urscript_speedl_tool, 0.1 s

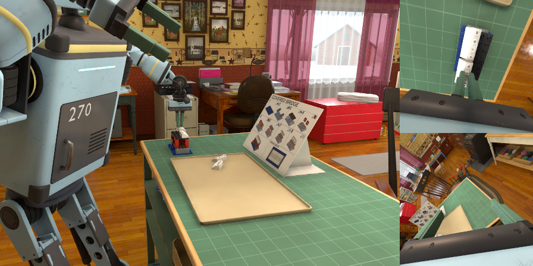R -55 -10 589, 83 54 15, -9 39 -92, 110. L -97 383 1572, -1 100 -1, -97 -1 -24, 9. Base. Camera 501, 0 26 97, 100 0 0

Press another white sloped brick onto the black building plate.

speedl(in_tool([0.000, 0.000, 0.000, 0.00, 0.00, 0.00]), a=5) # right
rq_move(0) # right
speedl(in_tool([0.003, -0.003, 0.018, 0.00, 0.00, 0.00]), a=5) # left
rq_move(255) # left
set_base([0.000, 0.000, 0.00])
